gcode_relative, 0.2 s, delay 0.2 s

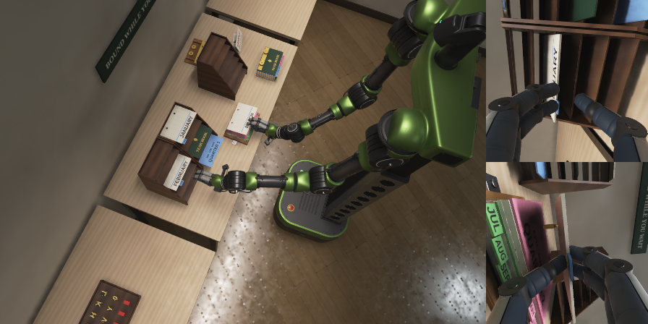R 548 -17 87, 100 -3 0, 0 0 100, 0, tips 0 -7 144, 12 8 147, -12 8 146. L 674 364 171, 91 -3 -42, -42 1 -91, 18, tips 0 18 145, 12 -17 146, -12 -17 146. Base. Camera 434 808 1723, 5 -35 -94, -94 -32 7

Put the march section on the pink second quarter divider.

T1 G91 G1 X0.5 Y-0.9 Z-1.0 A0.0 B0.0 C0.0 S0.2
T2 G91 G1 X0.0 Y0.0 Z0.0 A0.0 B0.0 C0.0 S18.5
